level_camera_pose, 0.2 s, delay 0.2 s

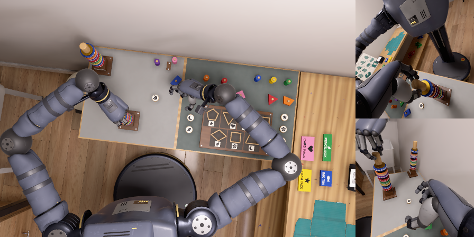R 7 1204 154, -36 87 -35, -69 0 72, 45, tips 14 5 121, 15 89 123, 7 43 74, -10 40 66, -21 39 59. L -223 1153 95, 0 100 0, -64 0 77, 25, tips 15 -27 125, 24 -67 125, 6 -66 126, -10 -43 56, -22 -42 51. Base. Camera 1458, 0 100 7, 100 0 0
R502801288464587465431500572045t500500500i500500500m500500500r500500500l500500500 L444788274500600500436500577025t500500500i500500500m500500500r500500500l500500500 B500500500

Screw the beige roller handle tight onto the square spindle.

L444788274499600500400499504038t500507500i500493500m500493500r500502505l500502505
